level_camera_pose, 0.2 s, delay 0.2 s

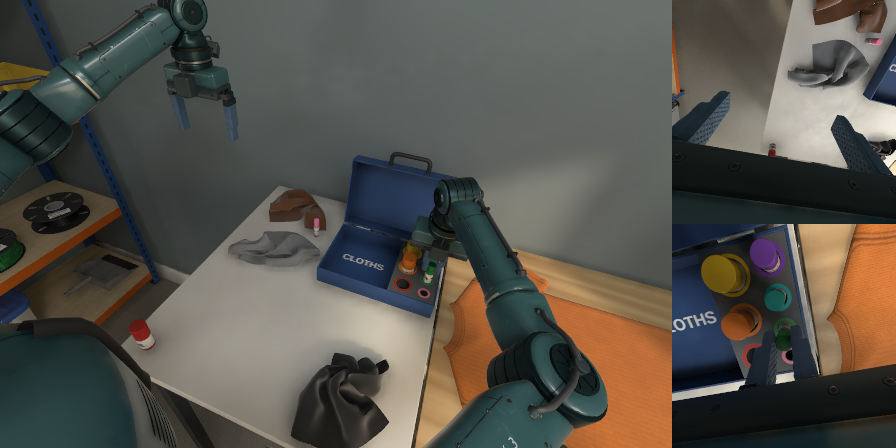R 234 514 486, 6 99 15, 93 0 -37, 16. L -251 295 647, 0 100 0, 94 0 -35, 110. Base. Camera 605, 3 64 77, 100 -5 0
R558628372506599515593500463016 L437574412500600500594500465110 B500500500

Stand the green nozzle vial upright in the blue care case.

R558631372506599515593500463012
